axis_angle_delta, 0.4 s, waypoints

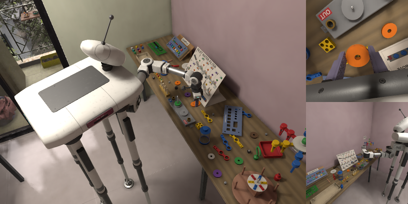R 679 -148 139, 2 0 -100, 60 80 1, 46. Base. Camera -228 -919 1334, 41 58 -70, 76 -65 -10

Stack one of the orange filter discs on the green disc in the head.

position: -3.6 14.9 2.8; rotation: 0.00 0.03 1.00 18.7; gripper: 3.6
base: 0.0 0.0 0.0
